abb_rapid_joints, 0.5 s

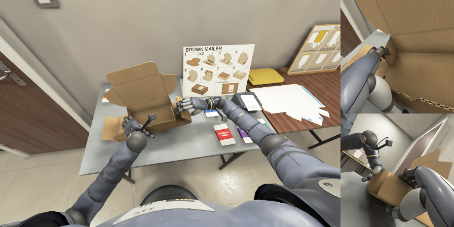R joints 35 33 -44 62 142 -81 -104, 500 -110 91, -8 82 -57, -6 57 82, 47, tips 16 18 124, 21 85 125, 4 75 124, -12 81 122, -28 88 109. L joints 4 15 -39 119 -26 -86 91, 471 102 46, 36 -26 -90, -71 -71 -7, 96, tips 16 37 105, 22 -131 106, 6 -131 108, -12 -131 104, -31 -125 83. Torso joints 726. Base. Head -6 54. Camera 122 -8 628, 59 -6 -81, -11 -99 0
T_ROB_R: MoveAbsJ [34.9,32.9,-44.2,62.1,142.3,-80.7,-104.1], vmax, fine, tool0;
T_ROB_R: g_MoveTo 47.2;
T_ROB_R: Set_thumb [16.2,17.8,124.1];
T_ROB_R: Set_index [20.7,84.9,124.7];
T_ROB_R: Set_middle [4.3,75.1,123.8];
T_ROB_R: Set_ring [-12.3,81.3,121.8];
T_ROB_R: Set_little [-28.1,88.1,109.3];
T_ROB_L: MoveAbsJ [4.4,14.7,-39.4,119.1,-25.7,-86.5,91.3], vmax, fine, tool0;
T_ROB_L: g_MoveTo 96.0;
T_ROB_L: Set_thumb [15.6,36.6,105.2];
T_ROB_L: Set_index [22.0,-130.5,106.3];
T_ROB_L: Set_middle [5.6,-131.2,107.7];
T_ROB_L: Set_ring [-12.4,-130.7,104.2];
T_ROB_L: Set_little [-30.7,-125.1,83.3];
Set_torso [726.2];
Set_base [0.0,0.0,0.0];
Set_head [-6.1,53.9];

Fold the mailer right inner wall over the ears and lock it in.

T_ROB_R: MoveAbsJ [35.3,33.7,-44.4,62.7,141.6,-80.3,-103.2], vmax, fine, tool0;
T_ROB_R: g_MoveTo 55.4;
T_ROB_R: Set_thumb [14.3,9.4,124.5];
T_ROB_R: Set_index [20.6,81.0,125.0];
T_ROB_R: Set_middle [4.3,82.0,125.1];
T_ROB_R: Set_ring [-12.3,81.5,121.8];
T_ROB_R: Set_little [-27.1,86.7,109.3];
T_ROB_L: MoveAbsJ [4.2,14.6,-38.9,118.8,-24.7,-86.3,91.6], vmax, fine, tool0;
T_ROB_L: Set_thumb [14.7,36.2,106.8];
T_ROB_L: Set_index [3.4,-131.9,101.9];
T_ROB_L: Set_middle [17.4,-122.0,111.6];
T_ROB_L: Set_ring [-12.7,-131.3,103.9];
T_ROB_L: Set_little [-30.4,-125.2,83.3];
Set_head [-5.9,53.9];
